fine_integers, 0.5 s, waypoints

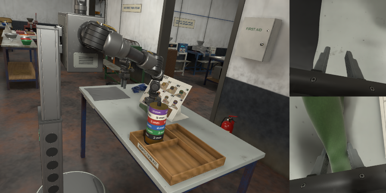R 551 -30 48, 0 0 -100, 100 1 0, 39. L 459 308 142, 0 0 -100, 6 -100 0, 35. Base. Camera -175 -1183 654, 47 82 -34, 88 -45 12
55106,-3018,4777,-22108,-22286,33,3892,45863,30756,14230,31391,904,13,3453,0,0,0

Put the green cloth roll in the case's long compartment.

57078,-4037,4790,-21925,-22462,17,3389,45849,30776,14226,31389,904,13,3453,0,0,-4
